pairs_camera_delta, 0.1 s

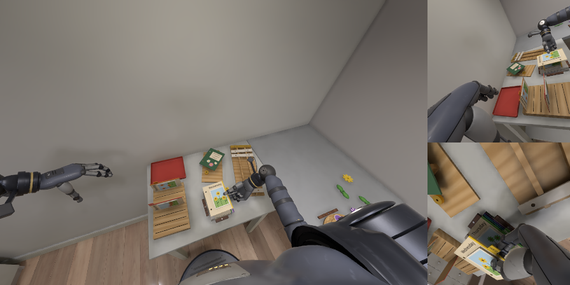R 60 251 696, -94 31 -14, 10 65 76, 1, tips 15 39 124, 23 54 125, 6 55 125, -10 42 56, -22 41 51. L -435 159 519, 23 60 77, -64 69 -35, 96, tips 15 12 123, 21 -106 124, 4 -106 125, -13 -107 122, -28 -104 102. Base. Camera 771, 0 -68 -74

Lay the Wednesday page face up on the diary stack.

R: position x=-1 y=+5 z=+5 rotation rx=+0.1 ry=+0.0 rz=+0.0 grip=-1 thumb thumb_x=+2 thumb_y=+19 thumb_z=-7 index index_x=-1 index_y=-10 index_z=-4 middle middle_x=-1 middle_y=-8 middle_z=-4 ring ring_x=+0 ring_y=+0 ring_z=+0 little little_x=+1 little_y=+0 little_z=+0 | L: position x=+0 y=+0 z=+0 | base forward=+0 left=+0 turn_left=+0.0
